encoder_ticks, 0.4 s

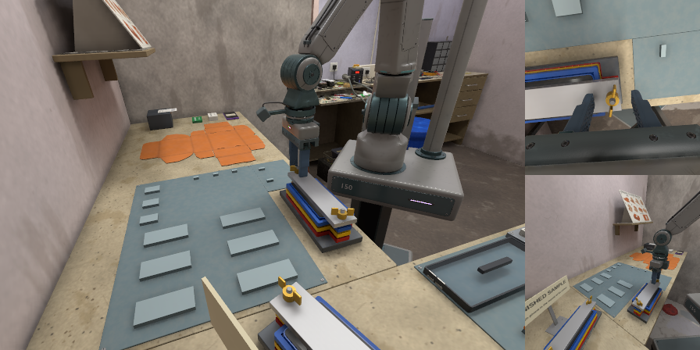R joints -4 4 -36 135 4 41 -170, 332 -167 82, 0 0 -100, -71 -70 0, 50. Torso joints 419. Base. Camera 879 37 371, -77 -43 -47, -47 88 -4
2006,2095,1635,3588,2089,2520,115,50,419,0,0,2048

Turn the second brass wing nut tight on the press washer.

2203,2089,1839,3588,2066,2518,81,50,419,0,0,2048
